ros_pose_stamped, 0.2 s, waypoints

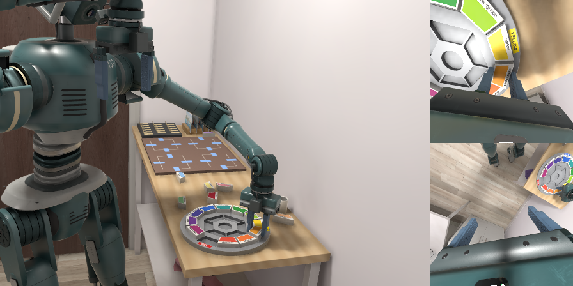R 336 -105 503, 0 0 -100, 0 100 0, 110. L 460 323 38, 0 -1 -100, 100 9 0, 33. Base. Camera 940 -722 683, -50 81 -32, 83 55 7
right_pose: {position: {x: 0.3364, y: -0.1050, z: 0.5034}, orientation: {x: 0.000, y: 1.000, z: 0.000, w: 0.000}}
right_gripper: {position: 0.1100}
left_pose: {position: {x: 0.4605, y: 0.3228, z: 0.0383}, orientation: {x: 0.673, y: 0.739, z: -0.004, w: 0.004}}
left_gripper: {position: 0.0334}
base: {forward: 0.0000, left: 0.0000, turn_left: 0.000}

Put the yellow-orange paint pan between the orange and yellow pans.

right_pose: {position: {x: 0.3365, y: -0.1050, z: 0.5035}, orientation: {x: 0.000, y: 1.000, z: 0.000, w: 0.000}}
left_pose: {position: {x: 0.4605, y: 0.3230, z: 0.0324}, orientation: {x: 0.677, y: 0.736, z: -0.003, w: 0.006}}
left_gripper: {position: 0.0294}
base: {forward: -0.0004, left: 0.0000, turn_left: 0.000}
